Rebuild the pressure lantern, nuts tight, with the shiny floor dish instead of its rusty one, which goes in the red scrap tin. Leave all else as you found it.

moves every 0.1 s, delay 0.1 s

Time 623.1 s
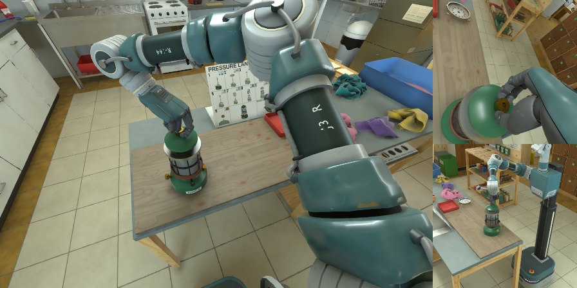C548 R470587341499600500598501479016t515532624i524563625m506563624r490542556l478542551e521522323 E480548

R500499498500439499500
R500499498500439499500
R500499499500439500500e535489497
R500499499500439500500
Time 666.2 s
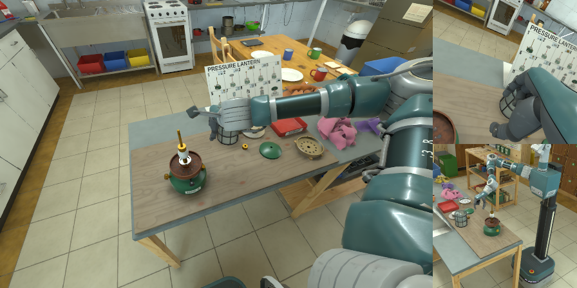C548 R491605361475596511490487599031t515514624i515575625m506544574r490540566l479539560e585540314 E480548

R480478470490489510500t500502500i500501500m499500500r500500499l499500500
R483483474492490508500t500507499i500498500m499500500l500500499
R487487481494493506500t499493502i498513503m500500501r500500501l500500501
R493493489
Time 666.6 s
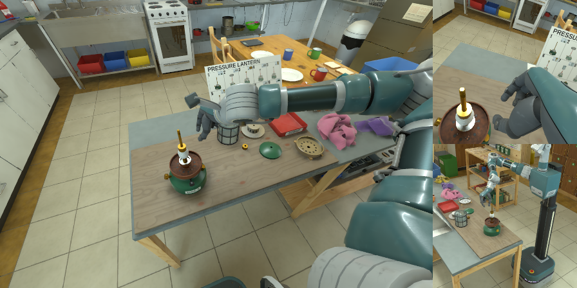C548 R483597348462592493477497597018t515523624i516568624m506544574r490540565l478539559e588538311 E480548

Rt500496501i499506501
hold
hold
R489506495e493497506
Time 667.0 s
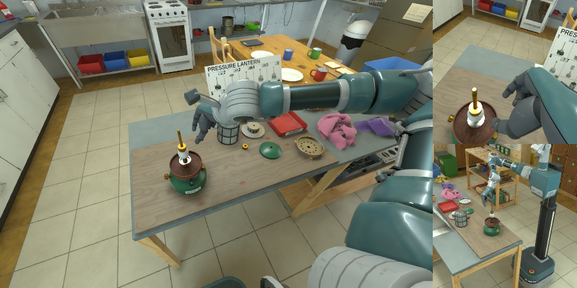C548 R481595346459591490474499597024t515519625i515574626m506544574r490540566l478539560e588538311 E480548

R479512491500499500500e483497513
R472516489
R474517491t500505500i500496500
R483517493t500511500i500491500
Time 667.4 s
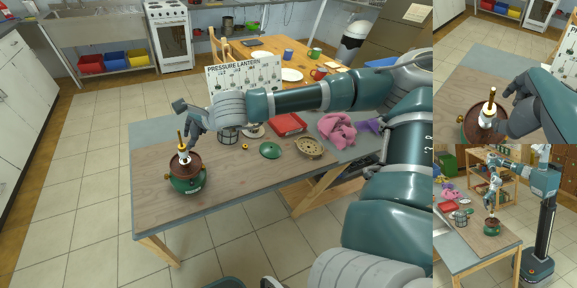C548 R475599343460591489473500596025t515519625i515574626m506544574r490540566l478539560e582537316 E480548

R492515496t500513500i501487500
R498509497t500504499i500496499
Rt501507498i501495498m500500498r500501498l500500499
R499501500t500511496i501492497m500500497r500500497l501500497
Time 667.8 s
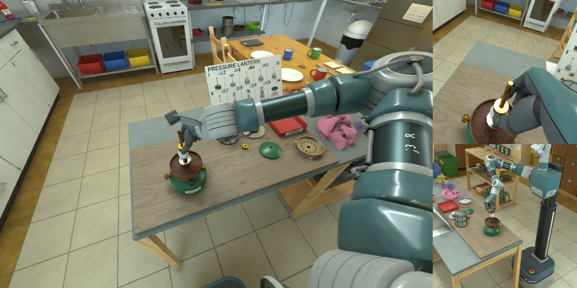C548 R470605342459591489473500596012t515527625i515565625m506544574r490540566l478539560e577540319 E480548

Rt500513496i501490497
Rt500514496i501489497m500500497r500500497l501501497
Rt501514496m500500497r500500497l501501497
R500497499m500500497r500500497
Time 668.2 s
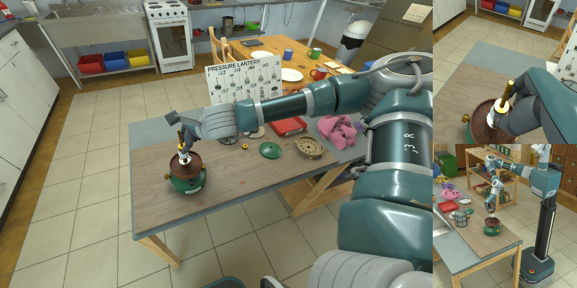C548 R470605342459591489473500596010t515528624i516563624m506544570r490540562l479540556e577540320 E480548

R500487499m500500497r500500497l500500498
R499474499m500500497r500500497l500500498
R499461499e505479492
R500452499m500500497r500501498l500501498e505476490
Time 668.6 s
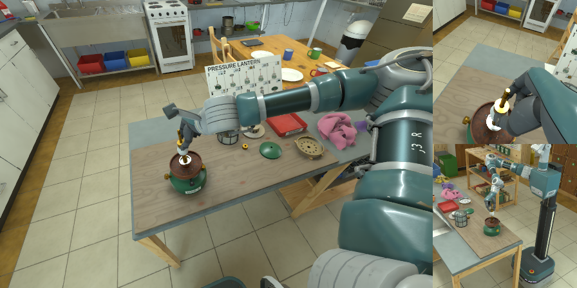C548 R470601342459591489473500596010t515528624i515563624m506544567r490540559l479540554e578538318 E480548

R500447499e506476489
R500446499e505478489
R500446499m500501498r499501499l500501499e504479489
R501450499e504483490
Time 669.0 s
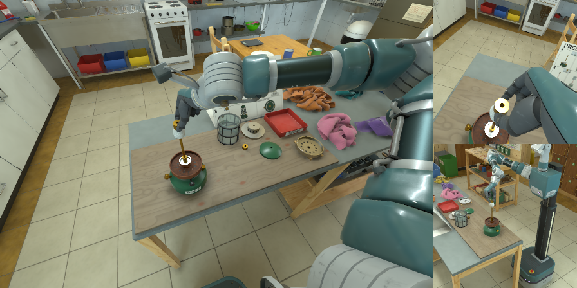C548 R471578342459591489473499596010t515529624i515563625m507544564r491541557l479541552e580529315 E480548

R506465500e507491491
R513486503499500500500t502513497r500501499e513501491
R525514507
R534537511
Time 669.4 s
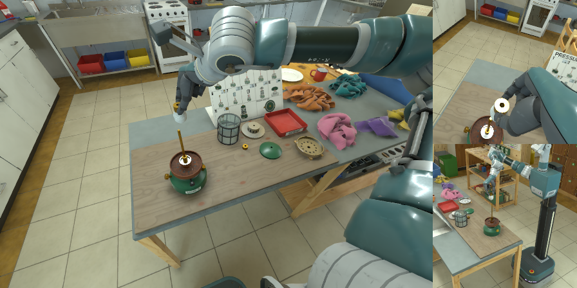C548 R475567343459591489473500596010t515529624i515564625m507545563r490542556l478542551e582524311 E480548

R539550512
R539553512
R535554510
R529553508e520525485
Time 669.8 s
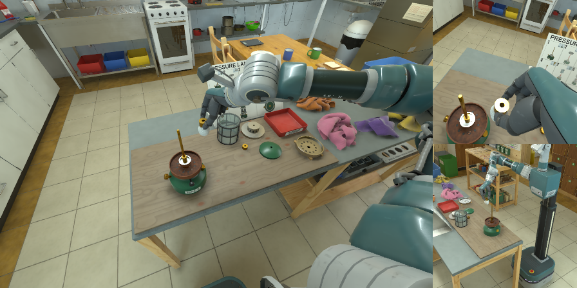C548 R490587349459590488473500596010t515529624i515564625m507545563r490542556l478542551e594537305 E480548

R521546506e512518490
R514539504e507512494
R510535503
R507534502
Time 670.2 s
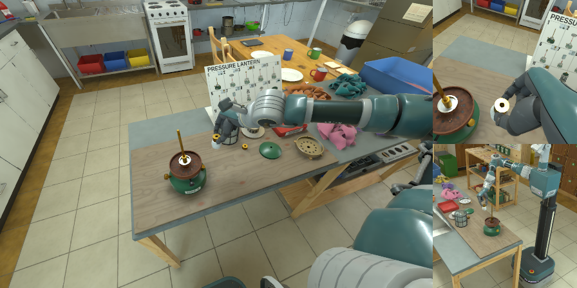C548 R498606351459590488473500596010t515529624i515564625m507545563r490542556l478542551e600545301 E480548

R506534501
R504535500
R502536499
R500536499
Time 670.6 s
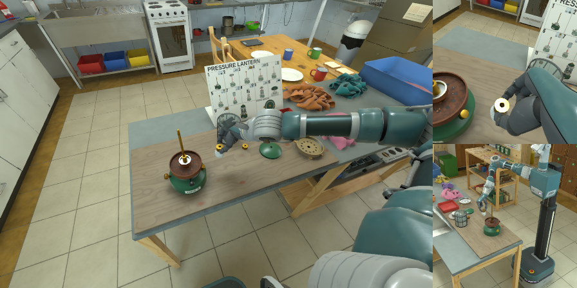C548 R501620352459590488473500596010t515529624i515564625m507545563r490542556l478542551e600550302 E480548

R500536499
R500536499
R499531499
R499524499501500500500t501509498i501491498r500501500
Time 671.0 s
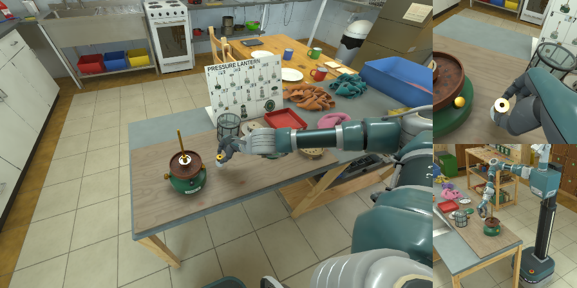C548 R501635352459590488473501596010t515529624i515564625m507545563r490542556l478542551e597555305 E480548

R500515499t500503499i500497499r500501500
R500509498t500499500i500501500r500499500
Rt500499500i500501500r500499500
Rt500498500i500502500
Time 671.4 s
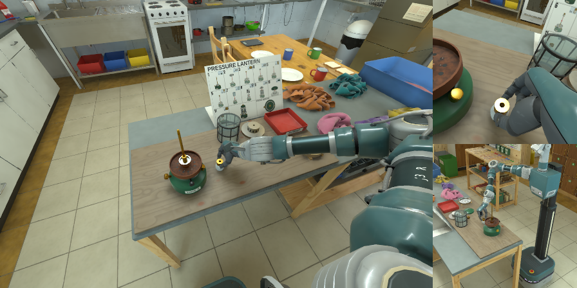C548 R501641352459590489473500596012t515528624i515565625m507545563r490542556l478542551e596559306 E480548

Rt500498500i500502500
Rt500493500i500506500m500500502r500500501l500499501
Rt500491500i500509500m500499506r500498503
R499492499m500498507r500499506l500498505
R499481499t500502500i500500501m500499510r500499509l501498508
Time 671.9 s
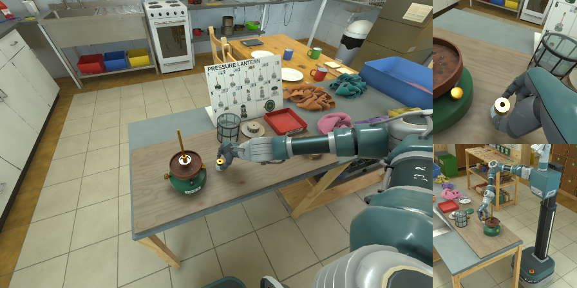C548 R501641352459591489473500596021t515522624i515571625m507545565r490541557l478541552e596559306 E480548

R496470498i500498500m500500506
R491462496t500501500i500500501
R480457492t500502500i500497500m500500501
R468456488t500504499i500494499r500500499
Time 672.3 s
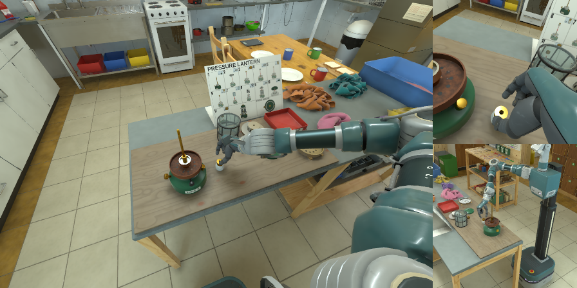C548 R500633352459590489473500596020t515523624i515572625m507543573r490540566l479539559e597555305 E480548

R462459487t500499500i500497499r499500500
R463464488t500499500i500498499
R471472490t501504499i501494499m500500499r500500499l500500499
R480480492t501511498i501489498m500500497r500500497l500500497
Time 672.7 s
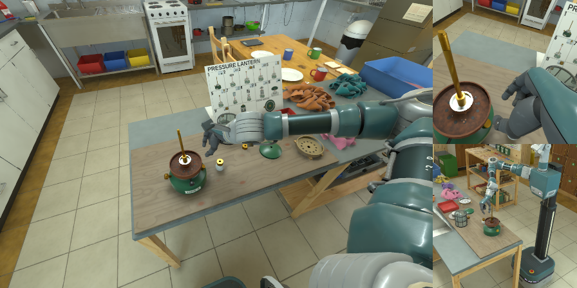C548 R486614348459591489473500596018t515523624i515569625m507543574r490540566l479539560e591550310 E480548

R489488495t500498501i500502501m500500499r501500500l500500499
Rt499497501m500500501r500500501l500500501
Rr500500502
hold
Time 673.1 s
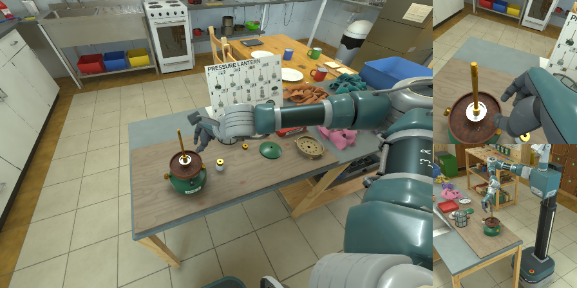C548 R481609346459591489473500596012t515527624i516565625m507543572r490540565l479539558e588548313 E480548

R499500498
R491504496
R481509492e485502512
R475513491e478503516
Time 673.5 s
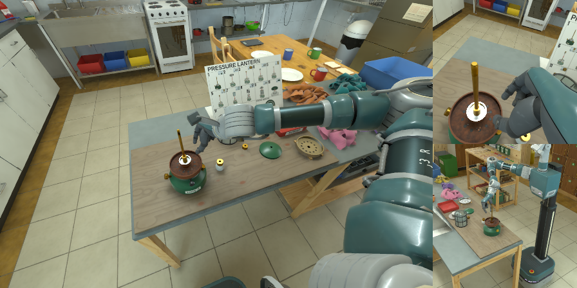C548 R480609345459591489473500596017t515525624i515569626m507543574r490540566l478539559e587548314 E480548

R475515490i499499500e476505516
R482517492500501500500t500504501i499495500
R490517495i500495500
R497513498t500504500i500494500
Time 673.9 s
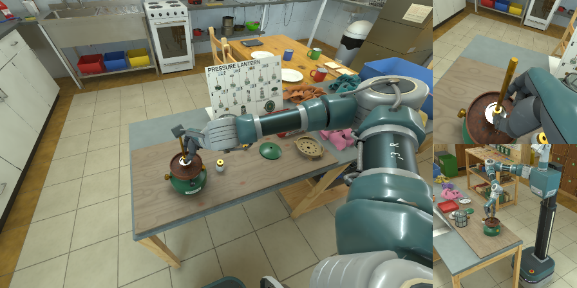C548 R471617342459591489473500596016t515525624i515568626m507543574r490540566l478539559e578551320 E480548

Rt500506500i501494500
Rt500506500i501494500
Rt500502500i500499500
Rt500503498i500496498
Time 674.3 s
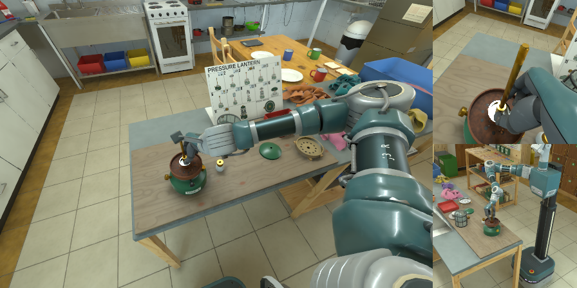C548 R470620342459590489474500597007t515530625i516562626m507543574r490540566l478539559e576553321 E480548

Rt501508497i501492497m500500498r500500498l501500498
Rt501510497i502491497m500500497r500500497
Rt501511497i501491497m500500497l501500497
Rt501512496i501491497m500500497r500500497
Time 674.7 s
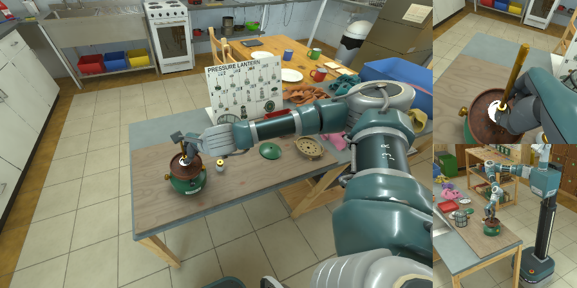C548 R470620342459591489474500597004t515531624i516557624m507543572r490540564l479539558e576553321 E480548

Rt502513496i502490497m500500497r500500497l501500497
Rt502513496m500500497
Rm500500497r500500497l500500498
Ri501490496m500500497l500500498
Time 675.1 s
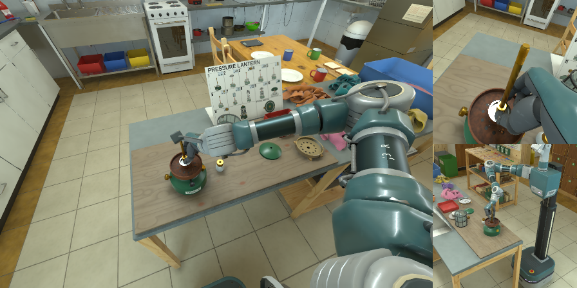C548 R470620342459591489474500597003t515532624i517557625m507543569r490540561l479539555e576553321 E480548

hold
R499493499m500500497r500501498l500501498
R499481499
R500467499
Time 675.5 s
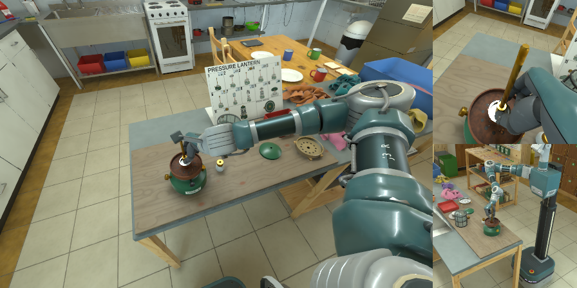C548 R470619342459591489474500597003t514532624i516557624m507544565r490540559l479539553e577553321 E480548

R500455498t503514496m500501498r500501499l500501499
R499448498e505472493
R499445498e505472492
R499444498r499501499l500501499e505473491
